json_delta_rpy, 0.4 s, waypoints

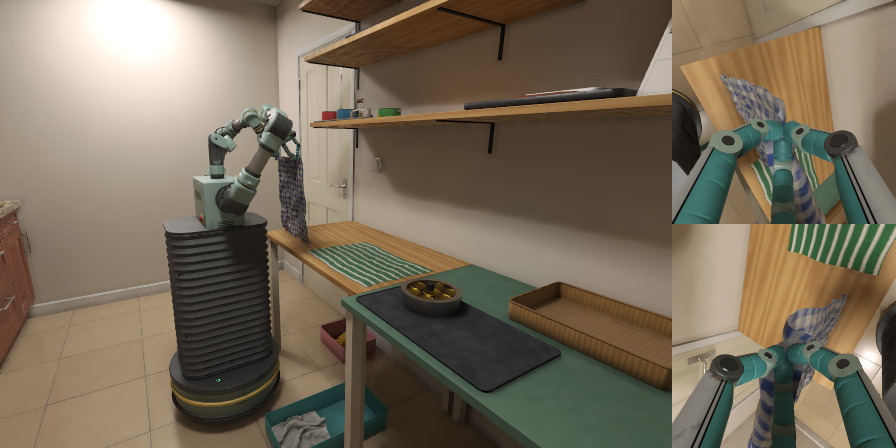R 393 -65 461, 57 0 -82, -80 26 -55, 0, tips 0 -7 147, 9 6 147, -4 2 145. L 392 196 461, 57 0 -82, 80 26 55, 0, tips 0 7 147, 7 -5 146, -7 -5 147. Base. Camera -319 -1680 546, 49 84 -24, 86 -50 1

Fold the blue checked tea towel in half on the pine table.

{"right": {"position": {"x": -17.5, "y": 6.3, "z": 42.2}, "rotation": {"roll": 0.0, "pitch": -4.7, "yaw": 0.0}, "grip": 0.19, "thumb": {"thumb_x": 0.0, "thumb_y": 23.5, "thumb_z": -15.1}, "index": {"index_x": -27.8, "index_y": -16.9, "index_z": -22.7}, "middle": {"middle_x": 26.9, "middle_y": -15.2, "middle_z": -22.7}}, "left": {"position": {"x": -17.4, "y": 6.3, "z": 41.6}, "rotation": {"roll": -0.1, "pitch": -4.7, "yaw": 0.4}, "grip": 0.20, "thumb": {"thumb_x": 0.0, "thumb_y": -23.8, "thumb_z": -15.5}, "index": {"index_x": -28.0, "index_y": 15.8, "index_z": -22.4}, "middle": {"middle_x": 29.4, "middle_y": 18.6, "middle_z": -24.5}}, "base": {"forward": -0.2, "left": -0.1, "turn_left": 0.0}}
